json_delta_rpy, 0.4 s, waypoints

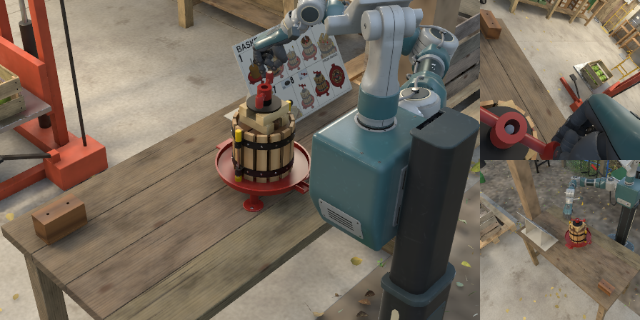R 552 -238 312, 0 0 -100, 88 47 0, 0, tips 21 44 80, 16 54 126, 6 43 74, -10 41 66, -22 39 60. Base. Camera -572 988 1258, 57 -57 -59, -71 -71 0

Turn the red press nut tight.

{"arm": {"position": {"x": -4.3, "y": -2.7, "z": -1.0}, "rotation": {"roll": -0.1, "pitch": 0.2, "yaw": 0.0}, "thumb": {"thumb_x": 0.0, "thumb_y": 0.5, "thumb_z": 0.8}, "index": {"index_x": 1.9, "index_y": -11.2, "index_z": -3.8}, "middle": {"middle_x": -0.1, "middle_y": 0.3, "middle_z": 0.6}, "ring": {"ring_x": 0.0, "ring_y": 0.0, "ring_z": -0.1}, "little": {"little_x": 0.2, "little_y": 0.2, "little_z": 0.2}}, "base": {"forward": 0.1, "left": -0.2, "turn_left": 0.0}}
